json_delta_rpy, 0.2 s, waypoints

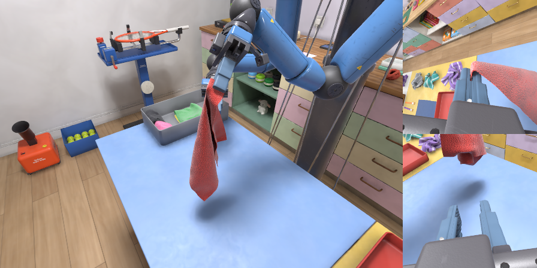R 468 -113 208, 58 71 -40, 78 -63 1, 28. L 584 63 399, 72 49 -49, -5 -67 -74, 2. Base. Camera 850 402 607, -42 -66 -62, -83 56 -3

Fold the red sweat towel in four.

{"right": {"position": {"x": 6.2, "y": -3.0, "z": 1.1}, "rotation": {"roll": -0.1, "pitch": 0.5, "yaw": -0.5}}, "left": {"position": {"x": 5.9, "y": -5.7, "z": 4.6}, "rotation": {"roll": -4.5, "pitch": -0.8, "yaw": 8.9}, "grip": 0.00}, "base": {"forward": 0.5, "left": 0.3, "turn_left": 0.0}}
